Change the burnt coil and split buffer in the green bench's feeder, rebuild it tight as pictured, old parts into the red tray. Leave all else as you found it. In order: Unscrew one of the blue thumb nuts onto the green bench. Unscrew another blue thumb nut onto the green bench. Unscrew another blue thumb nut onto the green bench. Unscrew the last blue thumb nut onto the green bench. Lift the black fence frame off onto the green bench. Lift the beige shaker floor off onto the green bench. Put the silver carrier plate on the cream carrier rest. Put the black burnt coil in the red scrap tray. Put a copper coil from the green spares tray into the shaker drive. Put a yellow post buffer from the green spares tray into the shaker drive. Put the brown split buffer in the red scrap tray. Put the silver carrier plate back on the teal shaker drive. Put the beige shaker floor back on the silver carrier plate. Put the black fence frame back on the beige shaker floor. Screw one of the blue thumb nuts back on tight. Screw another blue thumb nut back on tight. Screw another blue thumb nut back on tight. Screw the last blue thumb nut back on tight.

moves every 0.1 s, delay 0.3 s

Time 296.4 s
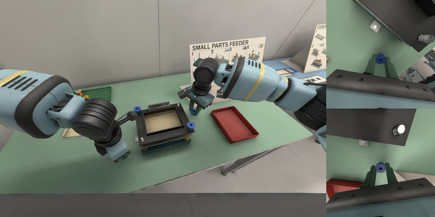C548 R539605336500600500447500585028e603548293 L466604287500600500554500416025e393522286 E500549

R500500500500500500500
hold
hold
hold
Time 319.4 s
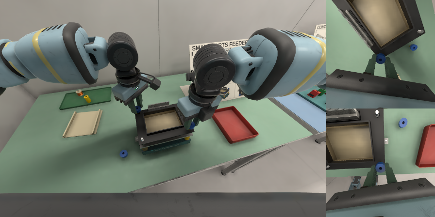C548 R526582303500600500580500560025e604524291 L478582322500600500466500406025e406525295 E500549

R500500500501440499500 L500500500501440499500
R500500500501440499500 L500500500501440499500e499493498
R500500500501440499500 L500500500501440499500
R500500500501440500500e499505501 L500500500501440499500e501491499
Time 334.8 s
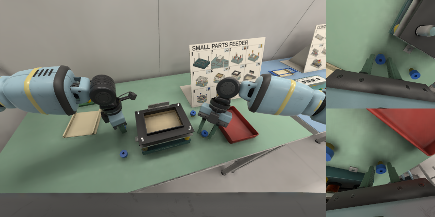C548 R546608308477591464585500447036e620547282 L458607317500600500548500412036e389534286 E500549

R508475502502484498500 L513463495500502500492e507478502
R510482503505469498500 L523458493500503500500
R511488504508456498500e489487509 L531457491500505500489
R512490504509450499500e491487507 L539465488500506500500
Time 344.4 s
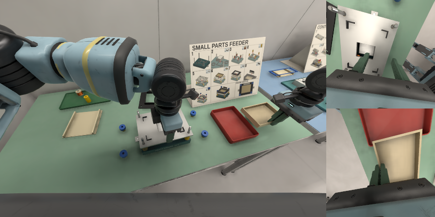C548 R620599317498600499474500596003e645542243 L506588300499600500525500403064e429522300 E500549

R504517501500500499514
R499509500500500500511
R499503500
hold
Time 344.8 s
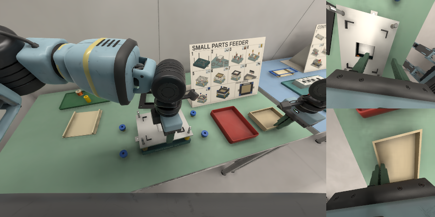C548 R631609318499600500474500597004e645544243 L506588300499600500525500403064e429522300 E500549

hold
hold
L500509499501500499500
L500518499
L500521499
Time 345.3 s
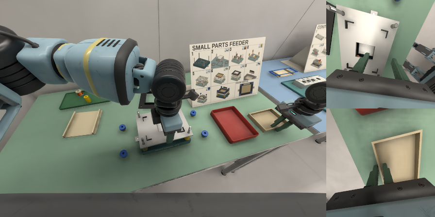C548 R630610318499600500474500597014e645544243 L506588300499600500525500403064e429522300 E500549

L500519500
L500512500
hold
hold
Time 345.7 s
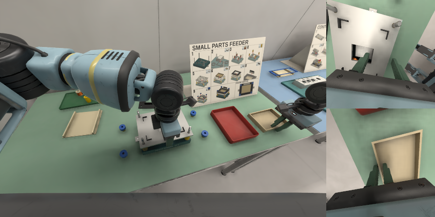C548 R630610318499600500474500597014e645544243 L506596300500600500525500403064e430526301 E500549

L500500500500500500460
L500500500500500500460
L500500500500500500460
L500500500500500500460
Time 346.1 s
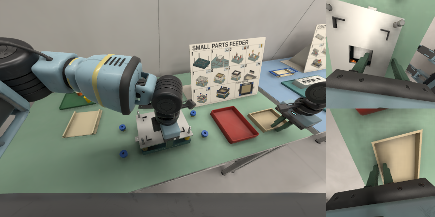C548 R630610318499600500474500597014e645544243 L506597300500600500525500403058e430527301 E500549

L500500500500500500490
L500500500500500500490
L500500500500500500490
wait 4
R500488500 L500487500e500489498
R498476500500500500503 L500475500
R488471501500500501500 L501465500
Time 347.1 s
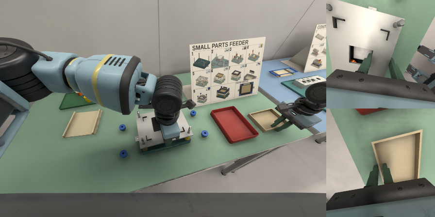C548 R630610318499600500474500597014e645544243 L506597300500600501525500403047e430527301 E500549

R476474502499500502506e498492507 L498463499
R463479504499500503500 L485468502
R453483505499500504506 L469479504
R449486505499500504500 L455491506500501500500
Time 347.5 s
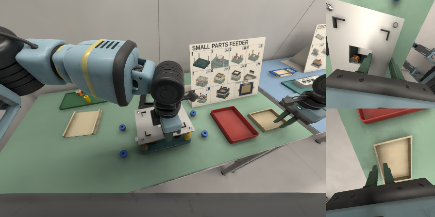C548 R625600319497600499474500597023e645542244 L505585300501600500525500403047e428520300 E500549

R448485505499500505506 L447498507500502500500e449502485
R449486505498500505500 L443502508501502500500e447504480
R449486505498500505506 L443502507501502501500e450505477
R449485505499500505500 L444501507501502501500e452508474
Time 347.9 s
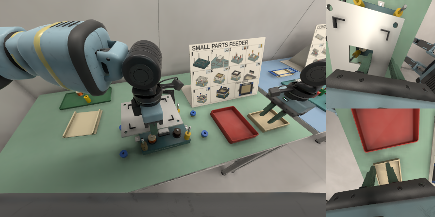C548 R605593321491600498474500597035e642541251 L488580302501600500524499403047e411519295 E500549

R449485504499500505503e485493525 L444502507500502501500e453509472
R449486504499500504500 L444505507500502501500e456509468
R449486505499500504500 L444507508e460509466
R449486505499500505500 L446512507501501500500e465514466
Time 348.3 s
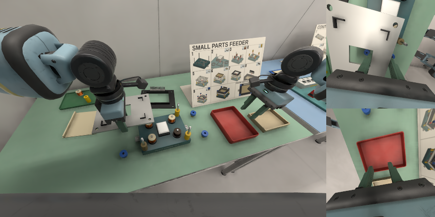C548 R583587323485599496474500597044e636539262 L464581305501600500520500402047e389523284 E500549

R451485505499500505500 L447515507501502500500e469514466
R458488504499500504500 L448521507501502501500
R467491503499500503500 L449523507501501501500
R481494502 L450523507501501501500
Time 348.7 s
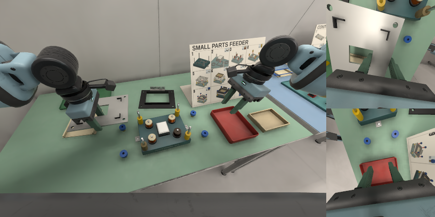C548 R561581325479598494474500597044e628537274 L440587309501600499518499402047e373528269 E500549

R494498500500500501500 L452524506501502500500
L460527505
L470528504
L484524503501500501500
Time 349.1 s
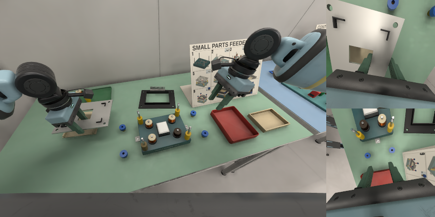C548 R552578326476597493474500597044e623536279 L419597312501600500515499401047e365535256 E500549

L495518501e500502500
L501511501
L501507501501500500514
L501504500501500500511
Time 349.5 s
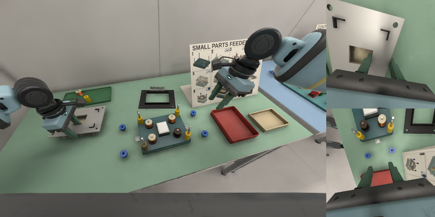C548 R552578326476597494474500597044e623536279 L411608313501600499514499401047e363539253 E500549

hold
hold
hold
hold
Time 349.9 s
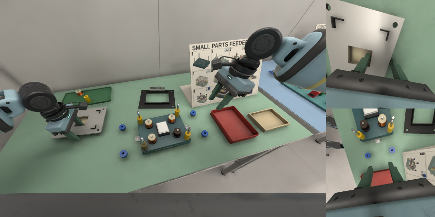C548 R552578326476597494474500597044e623536279 L411610313501600501515501401058e363539253 E500549

R488501494 L500484499
R474501487e492497507 L499469501500499500503
R462501481e487495511 L494467512500491499500
R456502477e482496515 L488476524500481497492
R453504476e477499518 L483486537501471495500
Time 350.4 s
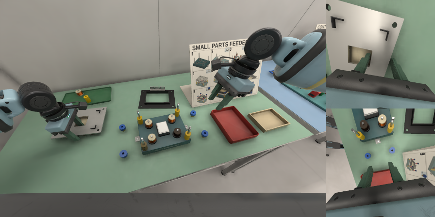C548 R548578324476597493474500597044e621536280 L411606313501600501515501401058e362537252 E500549

R452504476e476499518 L479492546502464495490
R455509478e475500517 L477494549503461495500
R462517480 L477495549504460496496
R476522487 L476494550505460497500
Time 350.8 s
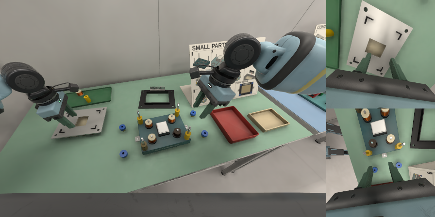C548 R530579314476597494474500597044e612535288 L405597325505600503546500411050e365535258 E500549

R489523494 L476495551505461497500
R497516499 L476495551506461498500e519497526
R500507500 L475495550506461499500e523496529
L475495549507460500500
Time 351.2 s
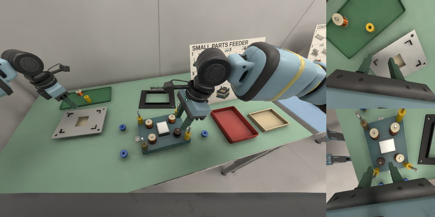C548 R516587307476597494474500597044e605538293 L395595347507599512588500452046e371535268 E500549

L476498546506461500503
L482505535505472501500
L489512522503485501495
L494511510501494501500
